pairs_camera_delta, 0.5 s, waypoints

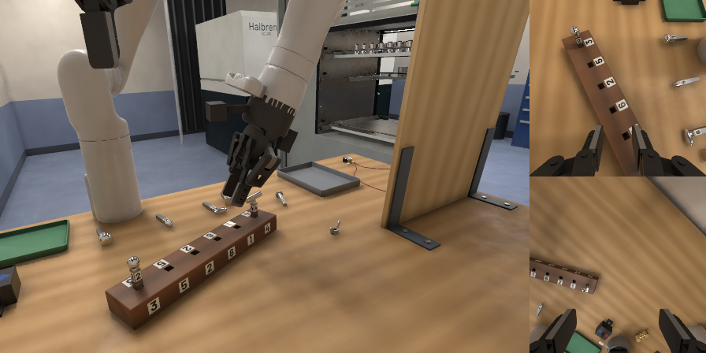R -136 -78 195, 3 94 34, -34 33 -88, 85. L -44 17 511, -41 90 17, -43 -36 83, 32. Camera 303, -3 -94 -34

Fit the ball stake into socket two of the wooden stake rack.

R: position x=+0 y=+0 z=+0 | L: position x=-46 y=+44 z=-84 rotation rx=-0.1 ry=+30.2 rz=+20.7
